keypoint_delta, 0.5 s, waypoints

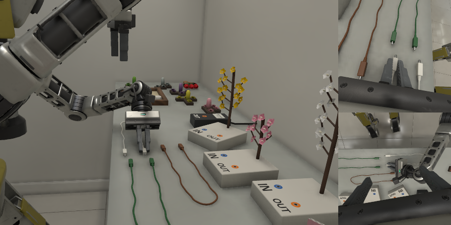R -142 86 853, 0 100 0, -37 0 93, 110. L -62 369 833, 13 70 -70, -98 0 -18, 11. Base. Camera 385, 1 29 96, 100 -4 0

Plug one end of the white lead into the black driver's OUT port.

R500499501 L517428524543527541520515531 B500500500
